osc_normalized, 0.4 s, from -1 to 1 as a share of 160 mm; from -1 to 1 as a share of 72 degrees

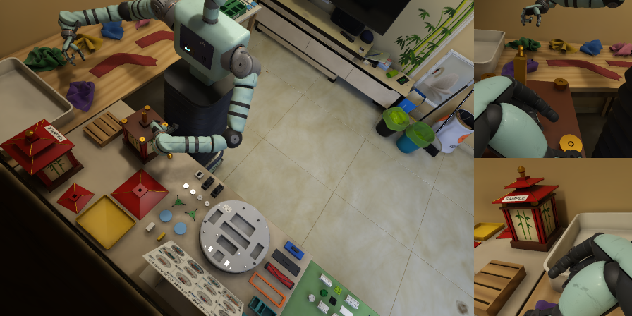R 358 -491 209, -4 81 -58, 100 5 0, 27, tips 13 12 104, 13 67 105, 5 37 62. L 338 60 218, -76 -16 -63, -22 98 1, 24, tips 13 -14 104, 12 -64 105, 5 -36 62. Base. Camera 893 617 1320, -51 -15 -85, -59 77 22

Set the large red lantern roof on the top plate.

[0.000, 0.000, 0.000, 0.000, 0.000, 0.000, 0.33, 0.000, 0.000, 0.000, 0.000, 0.000, 0.000, 0.000, 0.000, 0.000, 0.481, 0.200, 0.106, 0.078, -0.158, 0.270, 0.40, 0.000, 0.000, 0.000, 0.001, -0.009, 0.000, 0.000, 0.000, 0.000, 0.000, 0.000, 0.000]
